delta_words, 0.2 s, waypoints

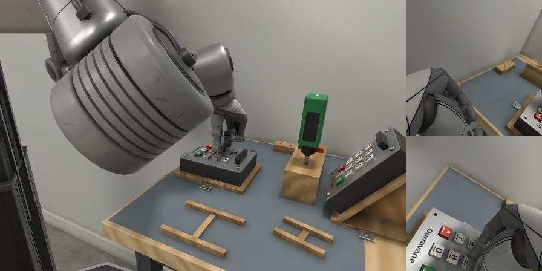R 51 287 630, -10 99 -12, 60 16 78, 0, tips 18 41 123, 19 60 124, 7 47 80, -11 44 71. L -94 250 817, 32 69 -65, -85 -9 -52, 3, tips 17 -36 122, 18 -65 124, 7 -47 81, -11 -44 71. Base. Camera 1230, 0 36 93, 100 -1 0

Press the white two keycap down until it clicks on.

R down 1 tipaway 0t500500500i500500500m500500500r500500500 L right 0 open 1t500501500i500500500m500500500r500500501 B500500500
